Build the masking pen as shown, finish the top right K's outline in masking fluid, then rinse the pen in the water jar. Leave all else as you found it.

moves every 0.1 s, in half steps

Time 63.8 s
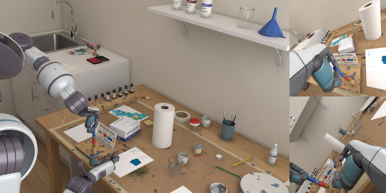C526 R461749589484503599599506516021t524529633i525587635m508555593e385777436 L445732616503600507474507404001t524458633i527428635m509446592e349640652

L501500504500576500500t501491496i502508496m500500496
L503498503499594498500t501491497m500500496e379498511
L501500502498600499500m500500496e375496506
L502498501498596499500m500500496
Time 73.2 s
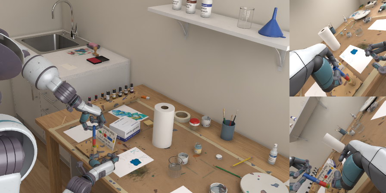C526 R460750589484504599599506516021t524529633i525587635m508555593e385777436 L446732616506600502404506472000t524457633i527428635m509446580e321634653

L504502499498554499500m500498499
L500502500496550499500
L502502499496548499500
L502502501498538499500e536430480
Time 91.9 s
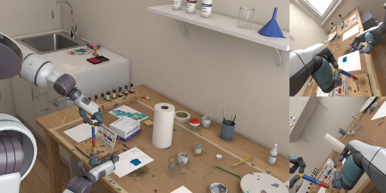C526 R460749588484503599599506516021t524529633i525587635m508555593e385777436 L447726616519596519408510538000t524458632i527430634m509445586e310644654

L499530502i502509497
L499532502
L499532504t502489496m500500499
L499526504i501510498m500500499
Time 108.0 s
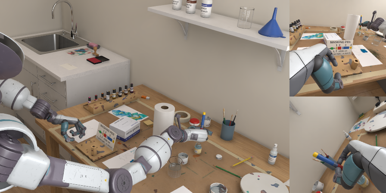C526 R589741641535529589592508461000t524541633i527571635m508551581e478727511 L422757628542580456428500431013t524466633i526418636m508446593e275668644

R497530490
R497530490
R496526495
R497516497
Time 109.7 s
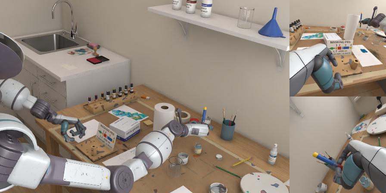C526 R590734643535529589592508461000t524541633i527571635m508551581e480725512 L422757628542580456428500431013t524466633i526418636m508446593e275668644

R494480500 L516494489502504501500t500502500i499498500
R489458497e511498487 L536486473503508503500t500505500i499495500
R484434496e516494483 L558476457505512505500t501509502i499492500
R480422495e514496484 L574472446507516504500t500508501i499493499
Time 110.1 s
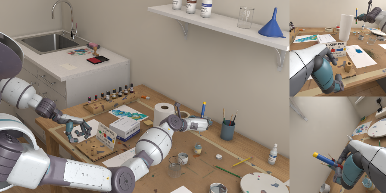C526 R587723642536529589592508461000t524541633i527571635m508551581e481724510 L431754621537582456423501436023t524472634i525412636m508446593e283668647

R468418497496498501500e514496484 L583472441510518506500t500504499e599488535
R457426493492496502500 L586478443510518506500t500501499e607486532
R439446490486492502500 L589490446510518506500e618488527
R423472486478488504500 L592508451510520506500e624496521
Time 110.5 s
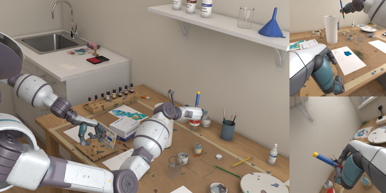C526 R576710640532537587593506463000t524541633i527571635m508551581e484725505 L449751609527587458415501448026t524474633i525409635m508446593e306665654

R417494486474486505500 L593526460510520506500e629500514
R414506489473484506500 L591540468510518506500e628502506
R416512488471484506500 L588546471509516504500e622504499
R414510489471482506500 L580548473507514504500e612512491
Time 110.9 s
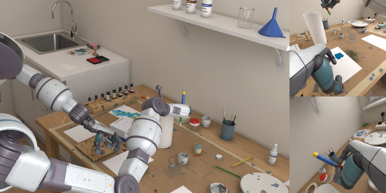C526 R557712637521555581596503472000t524541633i527571635m508551581e486727499 L469760602518590461408501460026t524474634i525409635m508446593e334665656

R413512487471482506500 L555554482507510502500e580522490
R413508487473484506500 L531554491504506501500e545532491
R411512487471484506500 L509552495e517538495
R412510489471484506500 L500544500
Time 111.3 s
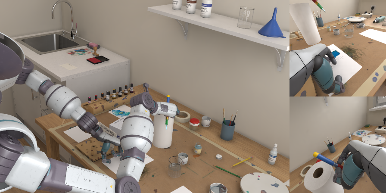C526 R537715633510571569599502483000t524541633i527571635m508551581e487727497 L475771600514591462407500464026t524474634i525409635m508446593e347671654

R414510489471484506500 L499532502
R416514490473486508500 L499520502
R424528490475488507500e496496507 L500510500
R438542493479490506500e496502501
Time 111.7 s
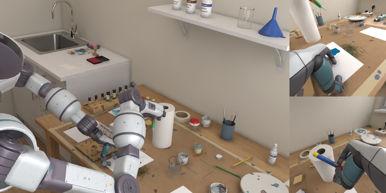C526 R519720630502583556600503492000t524541633i527571635m508551581e486727499 L475774600515591462407500464026t524474633i525409635m508446593e347674653

R457556495487492504500 Lt500501500
R472568497492494502500
R485568500496498501500 Li500500501
R491566498e487524483
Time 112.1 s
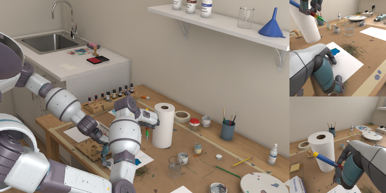C526 R514734629499586551600504495000t524541633i527571635m508551581e483732497 L475775600515591462407500464027t524475633i525409635m508446593e347674653

R493568498
R495568497
R492570500 Lt499500501
R494568500e485524483 Li499499501
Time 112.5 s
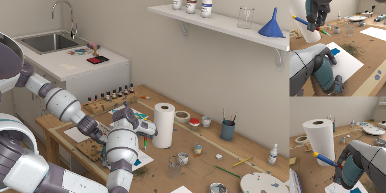C526 R512749629499586551600504495000t524541633i527571635m508551581e479738493 L475774600515591462407501464026t524475633i525409635m508446593e347675653

R494566500e487520483
R495562497e487520485 Lt499501501
R493548498
R496530499 Li499498501
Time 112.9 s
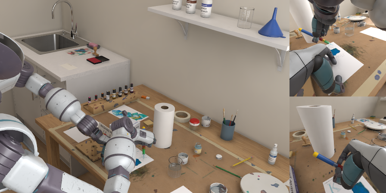C526 R511760629499586551600504495000t524541633i527571635m508551581e476742490 L475774600515591462407501464026t524475633i525409635m508446593e347675653

R500512500
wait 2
R500500500
hold
R501506502
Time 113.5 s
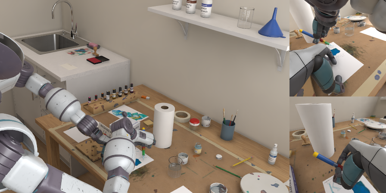C526 R511762629499586551600504495000t524541633i527571635m508551581e476743490 L475774600515591462407501464026t524475633i525409635m508446593e347675653

R501508502
R500508500
R500506500
R501506502
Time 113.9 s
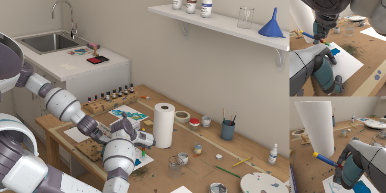C526 R511763629499586551600504495000t524541633i527571635m508551581e475743489 L475774600515591462407501464026t524475633i525409635m508446593e347675653

R501506504 Lt499502500
R501504504 Li499497500
R499502504
R499500504 Li500497501
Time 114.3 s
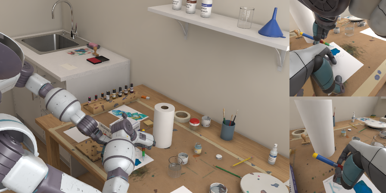C526 R511764630499586551600504495000t524541633i527571635m508551581e475743490 L475774600515591462407501464027t524475633i525408635m508446593e347675653

R499500504
R500500506 Lt500500501i500501500
R500500508 Lt500497500i500503500m500500497
R500500508 Lt500496499i500505499m500501496
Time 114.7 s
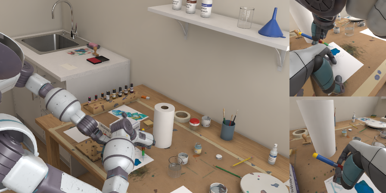C526 R511764631499586551600504495000t524541633i527571635m508551581e475743491 L475774600515591462407500464026t524475633i525409635m508446592e347675653

R500502508
R501500510 Lt500498500i500502500m500500496
R501500510 Lm500500496
R501500510
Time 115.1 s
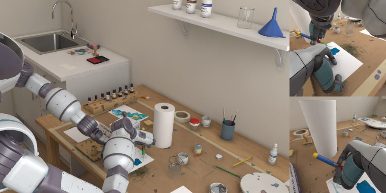C526 R511764633499586551600504495000t524541633i527571635m508551581e474742493 L475775600515591462407500464022t524472632i525412634m508446587e347675653

R501502510 Lm500499499
R501500510 Lm500499501
R501500510 Lm500499502
R503500510 Lm500500503
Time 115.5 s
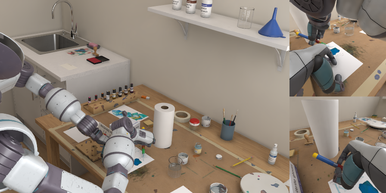C526 R511764635499586551600504495000t524541633i527571635m508551581e474742496 L475775600515591462407500464022t525472632i525412634m508446586e347675653

R502500508 Lm500500503
R502500506
R502500506 Lm500500502
hold
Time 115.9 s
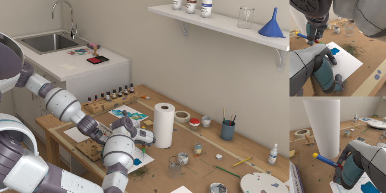C526 R511764637499586551600504495000t524541633i527571635m508551581e473742497 L475775600515591462407500464022t525472632i525412634m508446590e347675653

R501500504
R502500501 Lm500500501
R504500501
hold
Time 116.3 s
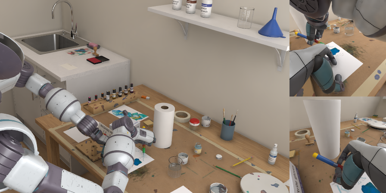C526 R512764637499586551600504495000t524541633i527571635m508551581e473741497 L475775600515591462407500464022t525472632i525412634m508446591e347675653

R506500500e508494498
R508500500
R508502498
R508504498
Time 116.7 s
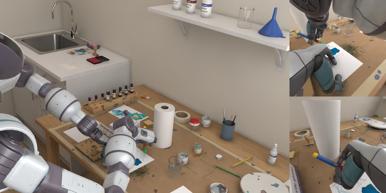C526 R513764637499586551600504495000t524541633i527571635m508551581e475741497 L475775600515591462407500464022t525472632i525412634m508446591e347675653

R510502499
R512500499
R512500499
R510500499
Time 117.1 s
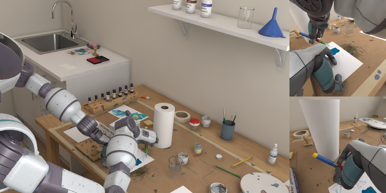C526 R515764637499586551600504495000t524541633i527571635m508551581e475740497 L475775600515591462407500464022t525472632i525412634m508446591e347675653

R508500500
R508500498
R506500498
R504500499
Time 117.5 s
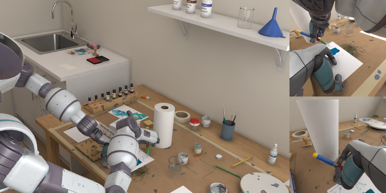C526 R517764636499586551600504495000t524541633i527571635m508551581e475740496 L475775600515591462407500464022t525472632i525412634m508446591e347675653

R504500501
R502500501
R499500504
R495500505
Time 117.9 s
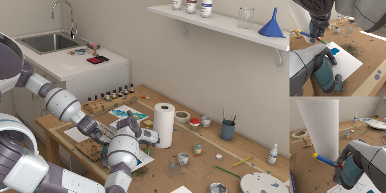C526 R517764637499586551600504495000t524541633i527571635m508551581e475740497 L475775600515591462407500464022t525472632i525412634m508446591e347675653

R495500505
R495502505
R495502505
R495500505
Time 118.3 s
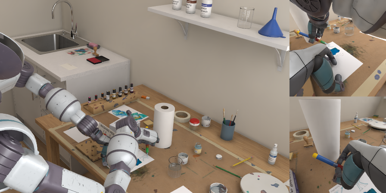C526 R516764638499586551600504495000t524541633i527571635m508551581e475740498 L475775600515591462407500464022t525472632i525412634m508446591e347675653

R495500505
R495500505
hold
R500496500
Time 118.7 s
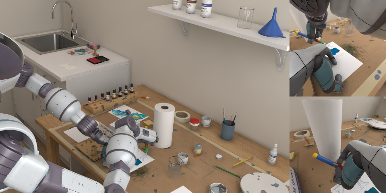C526 R515764639499586551600504495000t524541633i527571635m508551581e474740499 L475775600515591462407500464022t525472632i525412634m508446591e347675653

R501492498
R501484498
R499480498
R500486500
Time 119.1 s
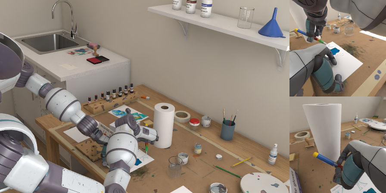C526 R515761638499586551600504495000t524541633i527571635m508551581e475739499 L475775600515591462407500464022t525472632i525412634m508446591e347675653

Re506492500
R501500502
hold
hold
